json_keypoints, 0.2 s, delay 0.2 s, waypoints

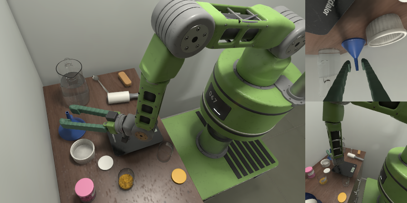R 762 -166 101, 73 -61 -31, 65 76 0, 48. Camera 721 376 836, -32 -54 -78, -92 39 11
{"arm": {"points": [674.8, -92.2, 138.3, 740.3, -191.6, 101.4, 783.9, -140.1, 101.5]}}

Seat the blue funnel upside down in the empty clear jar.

{"arm": {"points": [677.5, -96.1, 132.5, 743.2, -195.2, 95.3, 786.7, -143.6, 95.6]}}
